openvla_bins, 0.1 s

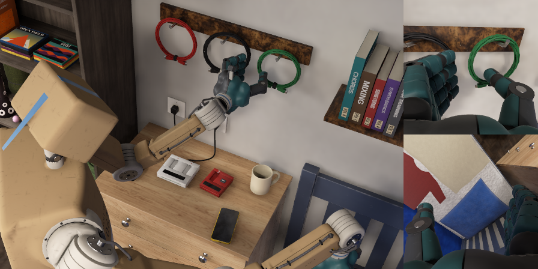R 337 428 1465, -4 74 67, -31 -64 70, 156, tips 0 -96 181, 43 93 184, 14 93 184, -14 93 184, -43 93 184. L 165 -206 1777, 52 -56 65, 85 35 -38, 56, tips 0 42 181, 43 -40 184, 14 -40 184, -14 -40 184, -43 -40 184. Camera 1542, 4 -74 -67

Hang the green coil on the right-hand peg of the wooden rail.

128 128 128 128 128 128 255 128 128 128 128 128 128 128 128 128 128 128 128 128 128 128 120 141 121 128 128 128 114 128 128 128 128 128 128 128 128 128 128 128 128 128 128 128
